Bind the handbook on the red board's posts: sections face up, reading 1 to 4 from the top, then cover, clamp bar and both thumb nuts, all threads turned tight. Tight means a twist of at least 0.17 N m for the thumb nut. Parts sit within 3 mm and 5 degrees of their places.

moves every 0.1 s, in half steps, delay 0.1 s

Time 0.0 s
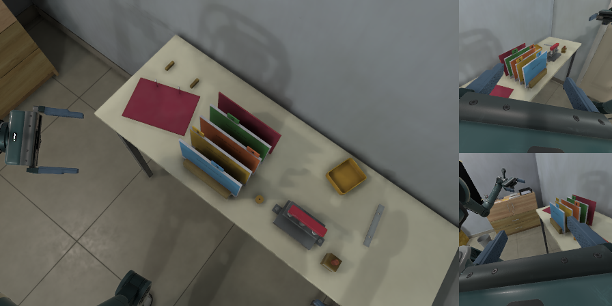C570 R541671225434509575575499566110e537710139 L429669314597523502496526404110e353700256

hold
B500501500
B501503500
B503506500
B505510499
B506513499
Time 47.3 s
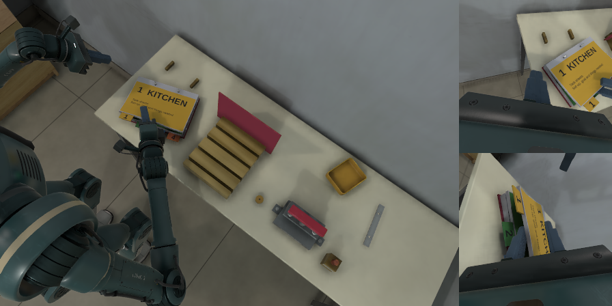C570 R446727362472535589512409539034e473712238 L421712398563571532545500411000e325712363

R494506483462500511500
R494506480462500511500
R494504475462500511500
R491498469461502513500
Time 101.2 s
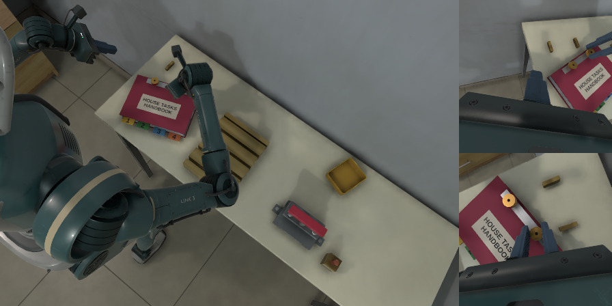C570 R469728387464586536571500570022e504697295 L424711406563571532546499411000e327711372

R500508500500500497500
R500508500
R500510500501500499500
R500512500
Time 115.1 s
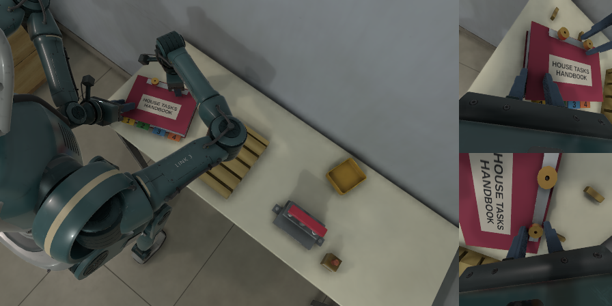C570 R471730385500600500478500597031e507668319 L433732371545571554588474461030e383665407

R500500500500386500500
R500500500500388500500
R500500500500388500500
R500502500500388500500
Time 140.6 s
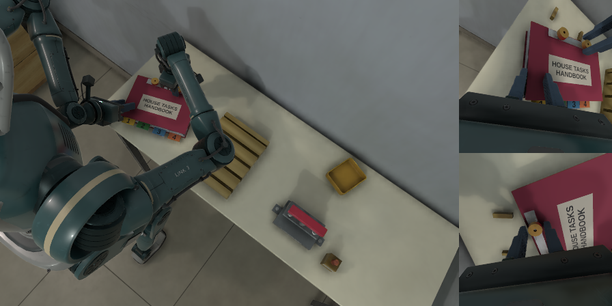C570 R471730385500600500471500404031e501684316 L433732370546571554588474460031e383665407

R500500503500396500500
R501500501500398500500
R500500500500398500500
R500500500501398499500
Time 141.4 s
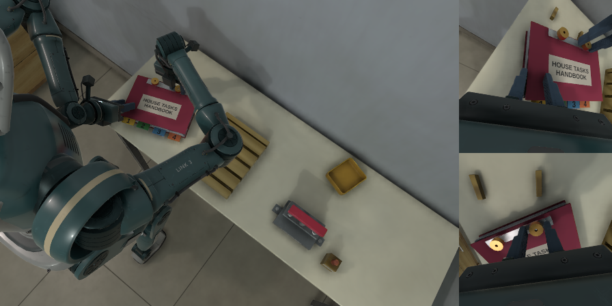C570 R471730385500600500593500464031e505676318 L433732370546571554588474460031e383665407

R501500501500404500500
R501500501500438500500
R500500500500476500500
hold
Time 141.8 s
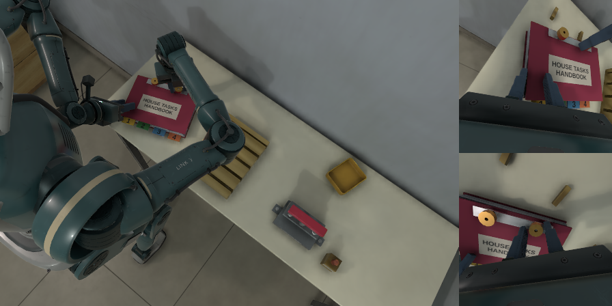C570 R471730385500600500597500526031e506673318 L433732370546571554588474460031e383665407

hold
R500502500500538500484
R500502500500576500500e494518497
R500502500499594501500
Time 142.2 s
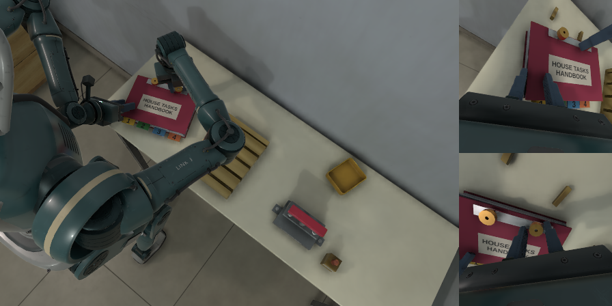C570 R471730385500600500598500518029e506673318 L433732370546571554588474460031e383665407

R497500500499592501500
R499500501500568500500
R499500501500542500500
R499500501500524500500
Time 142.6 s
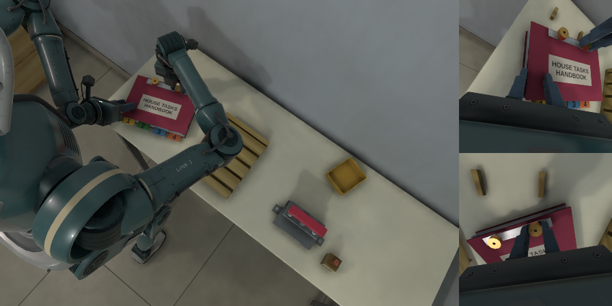C570 R471730385500600500591500459024e505676318 L433732370545571554588474460031e383665407

R497500500500514503500
R497500500500510503500
R497500500500510500500
R497500500500510500500
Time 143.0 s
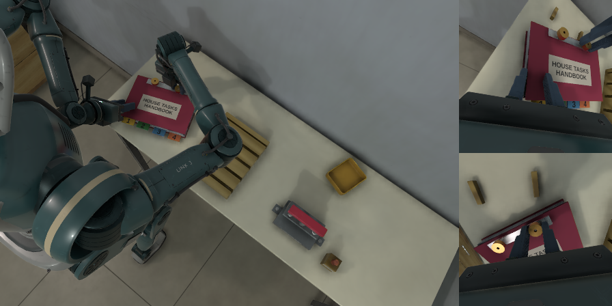C570 R471730385500600500586500449024e505677317 L433732370545571554588474460031e383665407

R499500501500512500500
R499500501499518501500
R499500501500522503500
R497500500501526501500
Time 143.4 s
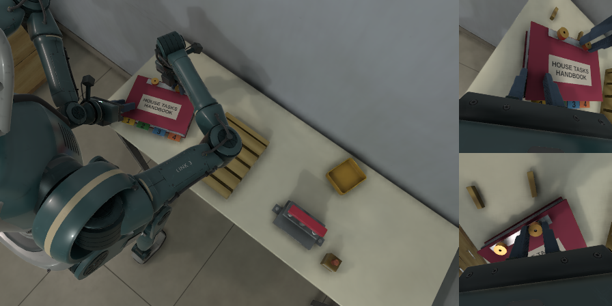C570 R471730385500600500581500441024e504677318 L433732370545571554588474460031e383665407

R497500500500526500500
R499500501500526500500
R499500501500526500500
R499500501501526501500
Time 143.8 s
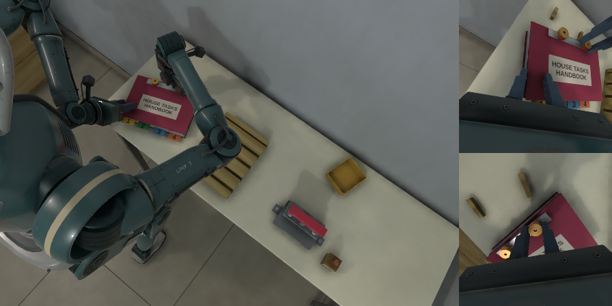C570 R471730385500600500569500427023e504678317 L433732370545571554588474460031e383665407

R499500501501526501500
R499500501499526501490
R499502501499526501500
R499502501500522500500
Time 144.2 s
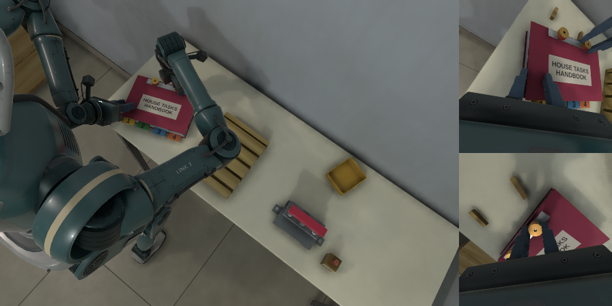C570 R471730385500600500555500416023e504679317 L433732370545571554588474460031e383665407

R499502501500516500500
R499500501500512500500
R499500501501510501500
R500502500501510501500
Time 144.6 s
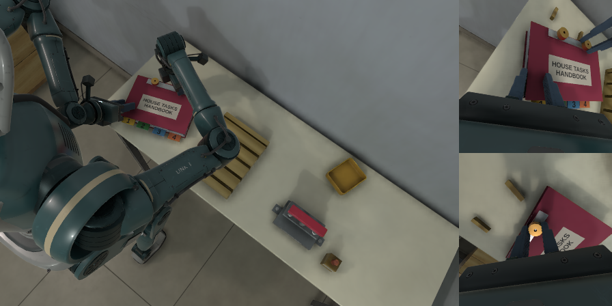C570 R471730385500600500545500411022e503680317 L433731370545571554588474460031e383665407

R500500500500510500500
R499500501500510500500
R499500501500510500500
R499500501500512500500
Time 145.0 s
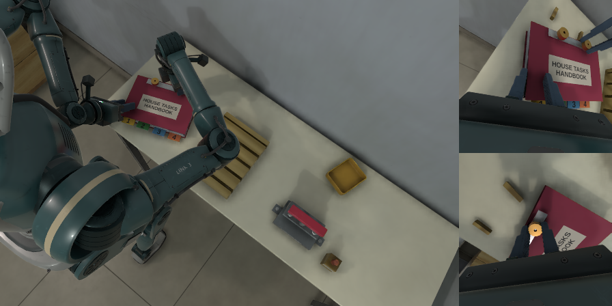C570 R471730385500600500540500408022e503680317 L433731370545571554588474460031e383665407

R500500500499512501500
R500500500499510501500
R500500500500512500500
R500500500500518500500
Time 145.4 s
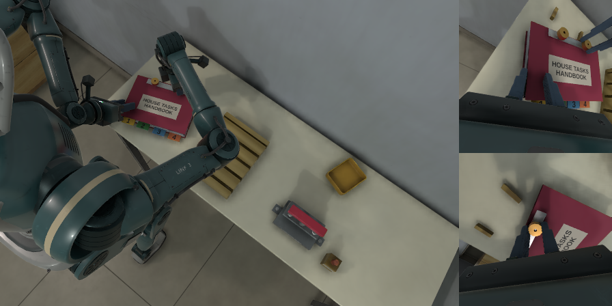C570 R471730385500600500534500406022e503680317 L433731371545571554588474460031e383665407

R500500500500524500500
R500500500500528500500
R500502500501528501500
R500502500501528501500
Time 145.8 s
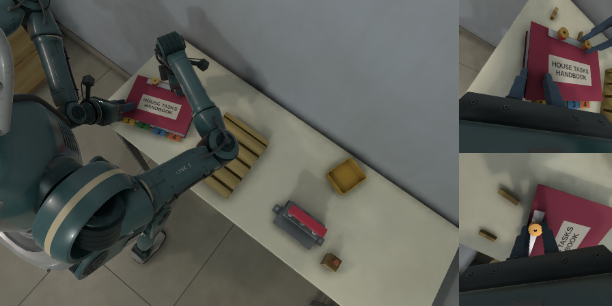C570 R471730385500600500520500402022e503681317 L433731371545571554588474460031e383665407

R500500500500528500500
R500500500500522500500
R500500500500514500500
R500500500500512500500
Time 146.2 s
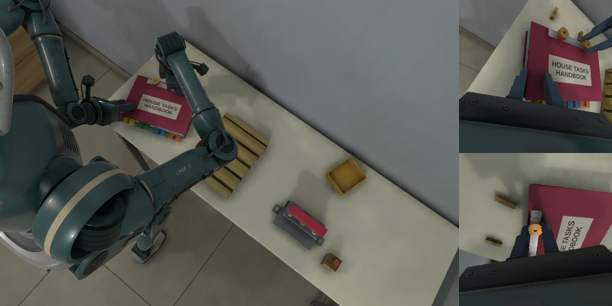C570 R471730385500600500503500400022e502682317 L433731371545571554588474460031e383665407

R500500500500512500500
R500500500500510500500
R499500501500510500500
R499500501500512500500
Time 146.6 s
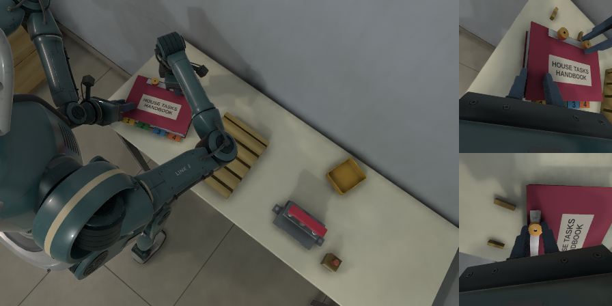C570 R471730385500600500497500400022e502682317 L433731370546571554588474460031e383665407

R500500500500498500500 L500500500500500500500
hold
hold
hold
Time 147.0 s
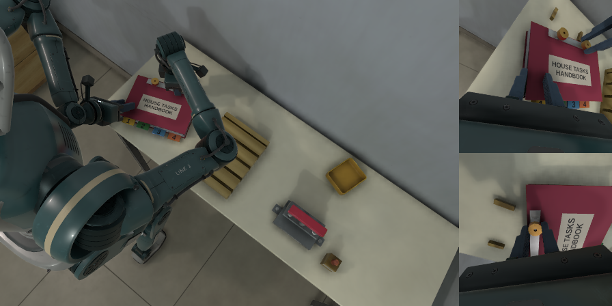C570 R471730385501600500497500400023e502682317 L433731370546571554588473460030e383665407

hold
R500500500500508500500
R500500500500514500500
R501500501500512500500
hold
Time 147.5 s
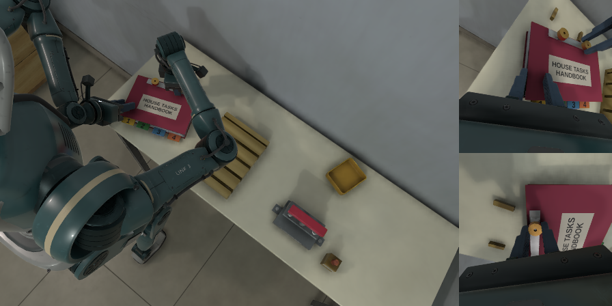C570 R471730385501600500494500400023e502683317 L433731371546571554588474461030e383665407

hold
R501500501501506501512
hold
R500502500500504500500
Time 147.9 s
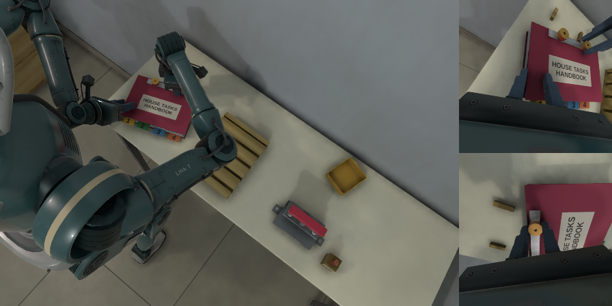C570 R471730385500600500492500400029e502683317 L433731371546571554588474460030e383665407

hold
hold
R500500500
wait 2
R500492500500494500508
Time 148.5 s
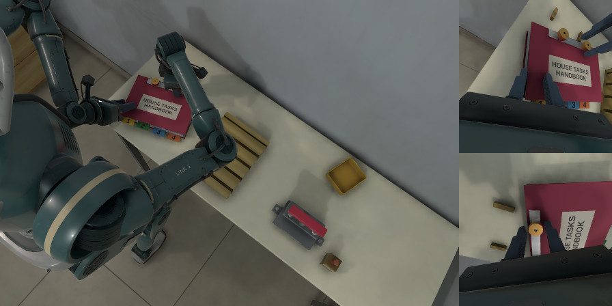C570 R471730385500600500490500401035e502683317 L433731371546571554588474460030e383665407

R500484500500486500500
R499476501500476500500
R493474502500470500500
R476482508500466500500
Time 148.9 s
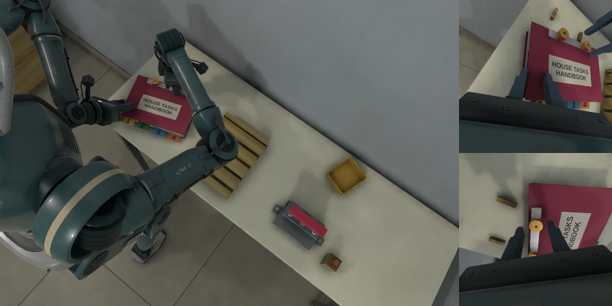C570 R471727385500600500502500400043e503681317 L433731371546571554588474460030e383665407

R458492513500464500500
R447498516500464500500
R447500519500464500500
R447500519500464500500
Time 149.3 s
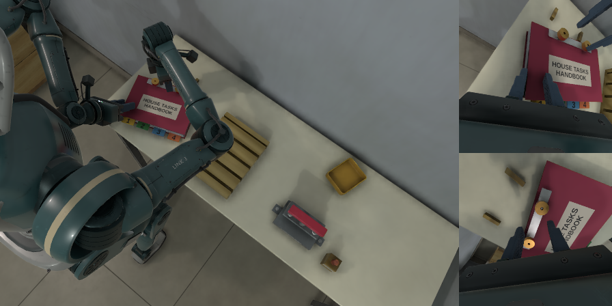C570 R462725388500600500528500404043e500679322 L433731371546571554588474460030e383665407

R445502517500464500500
R457506514500464500500
R466512512500464500500
R482518508500466500500
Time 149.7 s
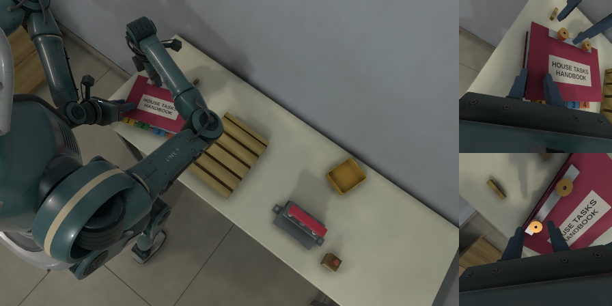C570 R452726391500600500553500415043e493678328 L433731371546571554588474460030e383665407

R493520502500470500500
R500518500501476501500
R501514499501484501500
hold
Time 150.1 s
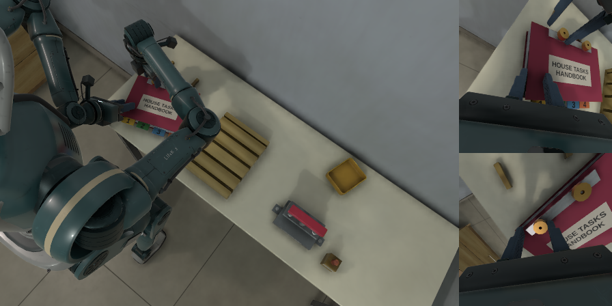C570 R451729392500600500569500427043e492678329 L433731370546571554588474460030e383665407

R500502500
hold
hold
R508500497500500500492 L500502500
R514500494500492500500 L500504500
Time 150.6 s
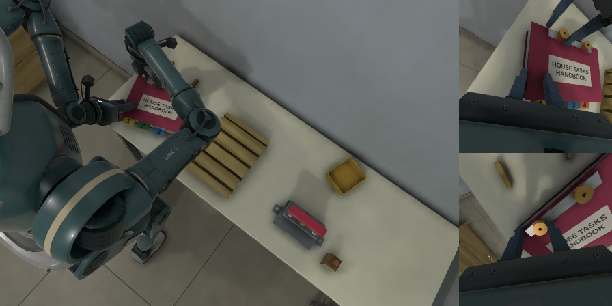C570 R451730392500600500570500428042e492678329 L433731370546571554588474460030e383665407

R511500494500456500500 L500506500
R506502497500416500500 Le504498498
R500500500499396499500
R500500500500392497500 L501506501
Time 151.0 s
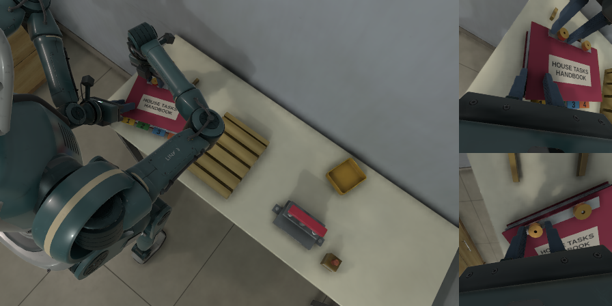C570 R453730391500600500592500462035e494677328 L433731370546571554588473460030e383665406

R499500501501392499500
R500502500500390500500
R501500501500392500500
R501500501500392500500
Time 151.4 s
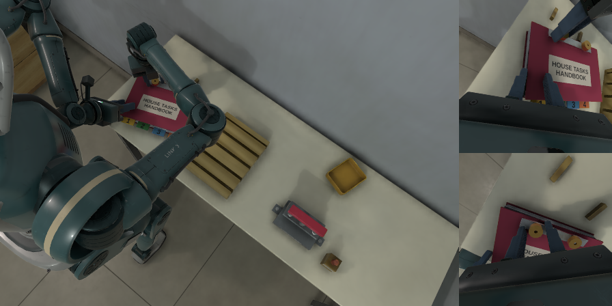C570 R452730391501600500592499539035e496673329 L433731370546571554588473460031e383664406

R501500501500392500500
R500500500499390499500
R500500500499390499500
R500500500500392500500
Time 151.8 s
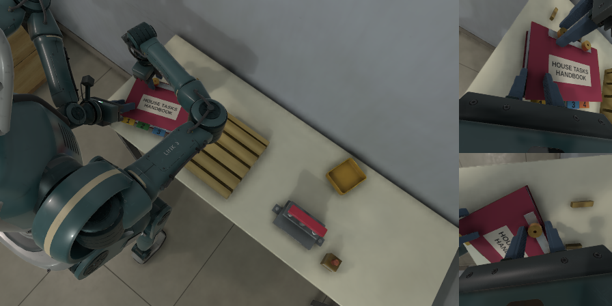C570 R453730391501600500537499593035e496669330 L433731370546571554588473460031e383664406

R500500500500392500500
R500500500500390500500
R500500500500390500500
R501500501500392500500
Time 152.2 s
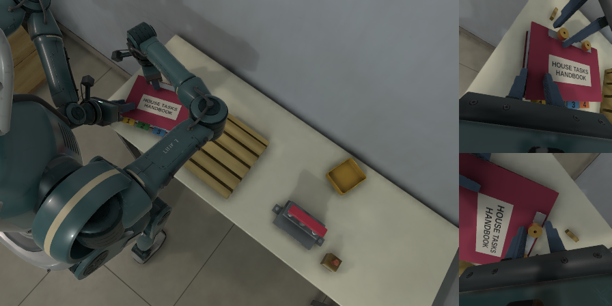C570 R452730391500600500460500592035e497666330 L433731370546571554588473460031e383664406

R501500501500392500500
R500500500501392499500
R500500500500390497500
R500500500499390499500
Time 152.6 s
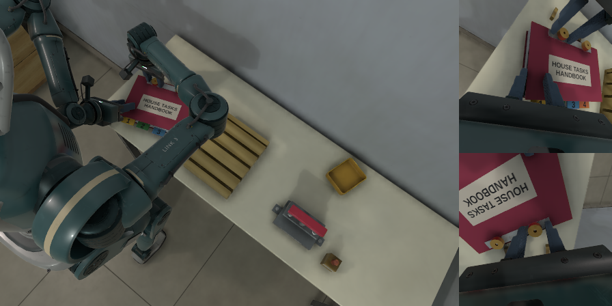C570 R453730391500600501407500537035e497663331 L433731370546571554588473460031e383664406

R499500501500390500500
R500502500500398500500
R501500501500436500500
hold
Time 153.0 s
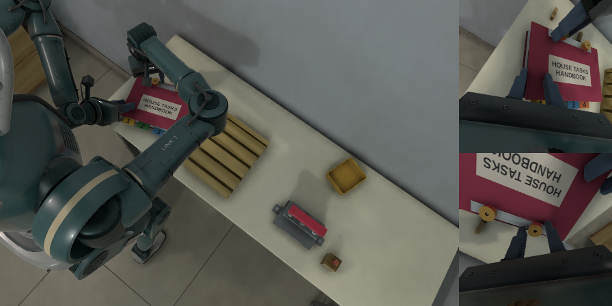C570 R453730391500600500407500464035e497661331 L433731370546571554588473460031e383664406

R500500500500496500500
hold
hold
R503502500500502500486
